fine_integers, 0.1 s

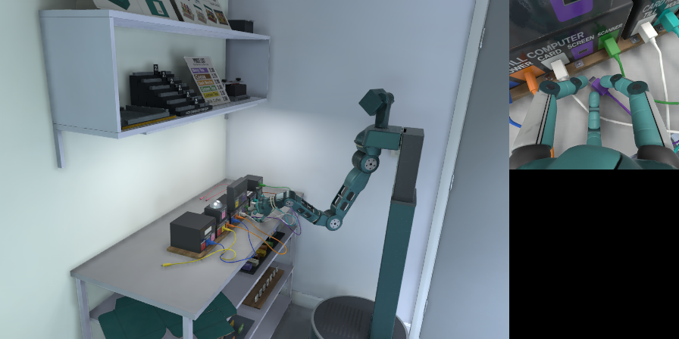R 588 190 868, 64 -30 -71, -69 -63 -35, 22, tips 0 -20 153, 18 10 152, -16 9 152. Base. Camera -74 1833 1671, 36 -88 -30, -92 -39 4
58777,19030,86760,-25479,13266,-11833,2249,0,-2000,15277,1758,1015,15224,-1588,917,15164,0,0,0

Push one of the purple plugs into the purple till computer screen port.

58687,18995,86750,-25516,13239,-11834,2908,0,-2100,15277,1858,1115,15224,-2388,1317,15364,6,0,6
